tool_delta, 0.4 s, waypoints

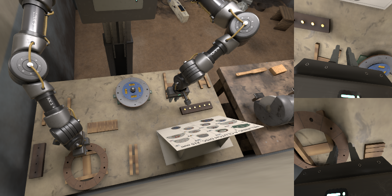R -246 850 133, 0 100 0, -26 0 97, 33. L 224 779 392, 0 100 0, -98 0 -18, 22. Base. Camera 878, 8 89 45, 100 -9 0

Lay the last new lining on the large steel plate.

R500500500500500500468 L543423523500500500500 B500500500
